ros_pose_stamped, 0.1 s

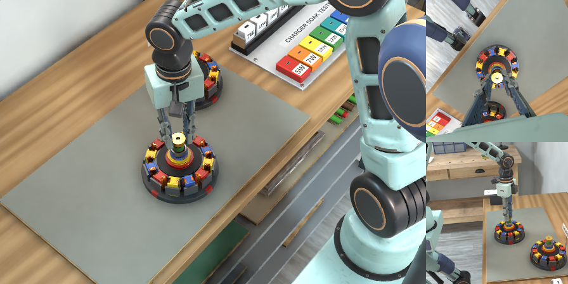R 459 42 137, 0 0 -100, 50 87 0, 27. Base. Camera -116 623 1106, 41 -49 -77, -77 -64 0
pose: {position: {x: 0.4586, y: 0.0417, z: 0.1365}, orientation: {x: 0.258, y: 0.966, z: -0.002, w: 0.001}}
gripper: {position: 0.0269}
base: {forward: 0.0000, left: 0.0000, turn_left: 0.000}

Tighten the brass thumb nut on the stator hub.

pose: {position: {x: 0.4585, y: 0.0414, z: 0.1356}, orientation: {x: 0.489, y: 0.872, z: -0.002, w: 0.001}}
gripper: {position: 0.0011}
